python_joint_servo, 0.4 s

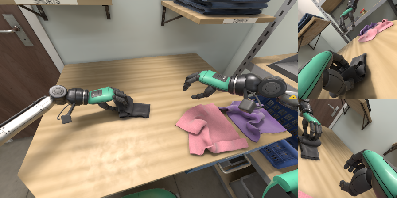R joints 129 107 -123 133 -83 29 160, 456 -262 923, 35 26 -90, 72 54 44, 30, tips 15 24 124, 21 70 125, 4 69 125, -13 71 122, -28 72 109. L joints 54 44 -53 95 118 -50 -69, 504 23 829, 5 -53 -85, -7 84 -53, 23, tips 16 -32 122, 21 -68 124, 4 -72 125, -12 -70 122, -28 -71 109. Torso joints 187. Base. Head -12 36. Camera 170 -18 1231, 66 -17 -73, -20 -98 4
right.servo_j([2.251, 1.873, -2.154, 2.314, -1.449, 0.503, 2.793])
right.gripper.move(0.030)
right.move_thumb(0.015, 0.024, 0.124)
right.move_index(0.021, 0.070, 0.125)
right.move_middle(0.004, 0.069, 0.125)
right.move_ring(-0.013, 0.071, 0.122)
right.move_little(-0.028, 0.072, 0.109)
left.servo_j([0.934, 0.761, -0.930, 1.652, 2.063, -0.874, -1.197])
left.gripper.move(0.023)
left.move_thumb(0.016, -0.032, 0.122)
left.move_index(0.021, -0.068, 0.124)
left.move_middle(0.004, -0.072, 0.125)
left.move_ring(-0.012, -0.070, 0.122)
left.move_little(-0.028, -0.071, 0.109)
torso.move(0.187)
base.move(0.000, 0.000, 0.000)
head.move(-0.211, 0.630)

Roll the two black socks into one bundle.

right.gripper.move(0.031)
right.move_index(0.021, 0.069, 0.125)
right.move_little(-0.028, 0.073, 0.109)
left.servo_j([0.929, 0.757, -0.929, 1.645, 2.063, -0.874, -1.205])
left.gripper.move(0.002)
left.move_thumb(0.017, -0.040, 0.121)
left.move_index(0.021, -0.061, 0.124)
left.move_middle(0.004, -0.066, 0.124)
left.move_ring(-0.013, -0.064, 0.122)
left.move_little(-0.028, -0.066, 0.109)
